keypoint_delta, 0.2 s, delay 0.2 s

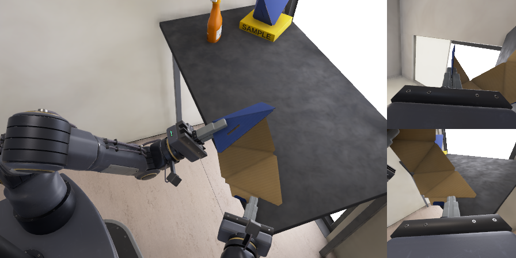R 147 693 319, 33 29 90, 94 0 -34, 0. L 69 552 447, 86 -49 16, 49 87 7, 1. Base. Camera 1483, 0 78 62, 100 0 0

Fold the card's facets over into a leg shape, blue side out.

R499504500500505499500505499 L506493494510516459517525448 B500500500
